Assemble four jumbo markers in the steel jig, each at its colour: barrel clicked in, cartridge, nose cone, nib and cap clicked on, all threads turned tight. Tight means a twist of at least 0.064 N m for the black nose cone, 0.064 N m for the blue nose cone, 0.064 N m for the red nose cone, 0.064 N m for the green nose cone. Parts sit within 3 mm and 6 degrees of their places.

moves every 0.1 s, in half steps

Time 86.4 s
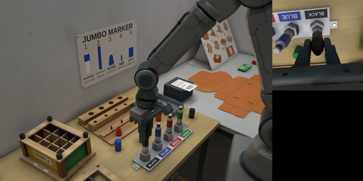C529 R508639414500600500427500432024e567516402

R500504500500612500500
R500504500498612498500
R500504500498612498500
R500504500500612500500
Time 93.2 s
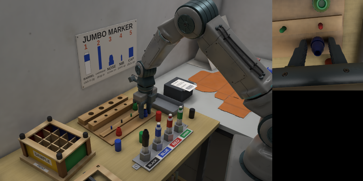C529 R510663479500600500567500574026e542541427

R500500500500500500500
R500500500
R500496498500494500500
R503478486500470500500
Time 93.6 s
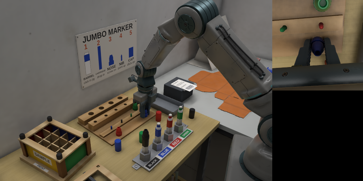C529 R510662479500600500564500577024e542541427

R506456473500442500500
R509446459500416500500
R510450451500402500500
R512456445500396500500
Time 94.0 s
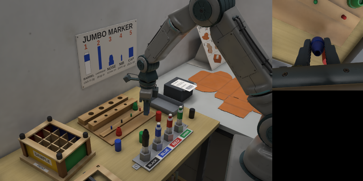C529 R511653472500600500518500598024e550532424

R512456443500396500500
R512458443500396500500
R512458443500394500500
R511460441500394500500
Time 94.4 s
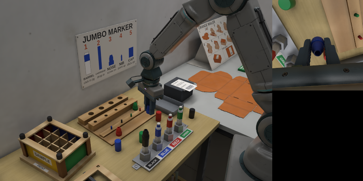C529 R514643459499600500439499579024e561524419

R513460441500396500500
R513462441500396500500
R513464439500396498500e540476469
R511466439500394498500e537478465
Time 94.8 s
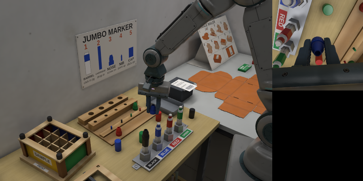C529 R517636446500600500402500518024e571518414

R511466437500394500500e538480467
R513470437498396500500e538480467
R515476437498396500500e534482467
R511492439500394500500e522488476
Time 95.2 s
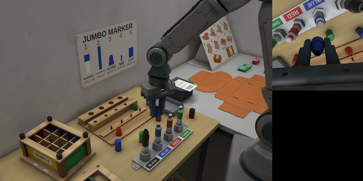C529 R519631435500600499411500454024e578514407

R510508445500402500500e513494487
R507512467500438500500
R503506488500474500500
hold
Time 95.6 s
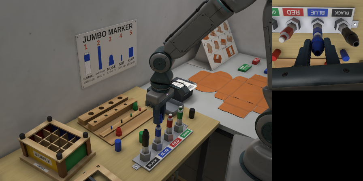C529 R520632427500600500442500419024e580513405

hold
R498518500
R500536500
R500536500
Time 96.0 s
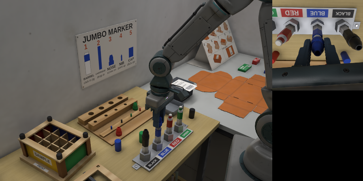C529 R520635427500600500442500419024e578514407

R500522500
hold
R500508500
hold
hold
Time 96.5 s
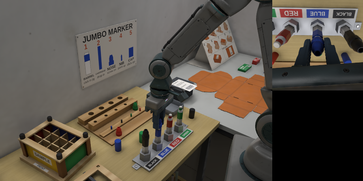C529 R520637427500600500442500419024e577514408

R500500500
R500494500
hold
hold
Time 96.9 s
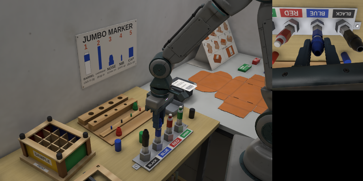C529 R520637427500600500442500419024e577514407

R500498500500500498500
hold
hold
hold
R500502500500500502500
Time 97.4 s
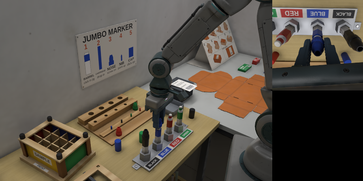C529 R520636427501600500442500419024e577514407

R502504500
R502508500502500502500
R502512500
hold
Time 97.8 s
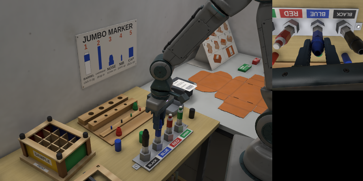C529 R520638427500600501442500419024e577514408

hold
hold
hold
hold
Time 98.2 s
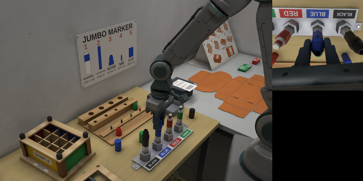C529 R520638427499600501442500419024e577514408

R500502500498546500508
R500502500498590500500
R500504500498614500500
R500504500498616500500
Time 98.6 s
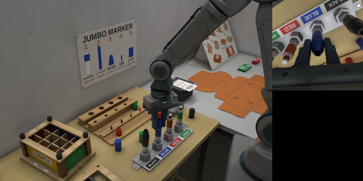C529 R520638427499600500406499466024e576514406

R500504500498618498500
R500504500498616498500
R500504500498616500500
R500504500500616500500
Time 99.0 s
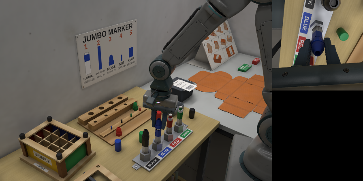C529 R520638428499600500410500544024e574514404

R500504500500618500500
R500504498498618500500
R500504498498616500500
R500504498498616498500
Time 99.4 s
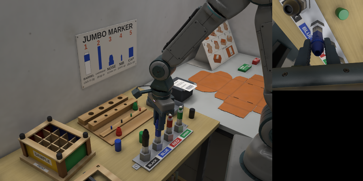C529 R521638427499600500471500596024e573514401

R498504500498616498500
R498504500500616500500
R500504498500618500500
R500504498500618500500
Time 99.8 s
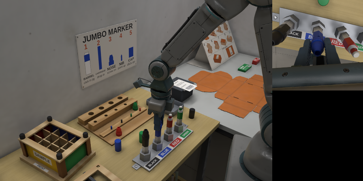C529 R520638427500600500540500592024e572514399

R500504500498616500500
R500504500498616500500
R500504500498616500500
R498504498498618500500
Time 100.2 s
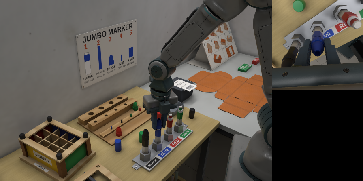C529 R520639427500600500594500534024e570514396

R498504498498618500500
R498504500500616500500
R498504500500616500500
R500504500500616500500
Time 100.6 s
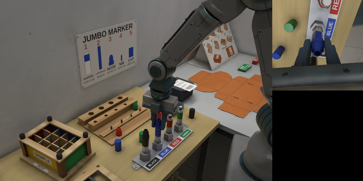C529 R520639427500600500584500446024e568515393

R500504500498618500500
R500504500500616500500
R500504500500616500500
R500504500500616500500
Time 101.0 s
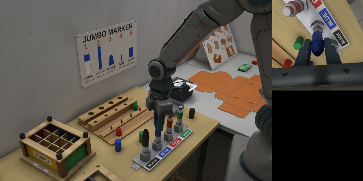C529 R520639427500600500519500402024e566515389

R500504500500618500500e480508472
R500504500500618500500
R500504500500616500500e473514458
R500504500498608500500e461522441
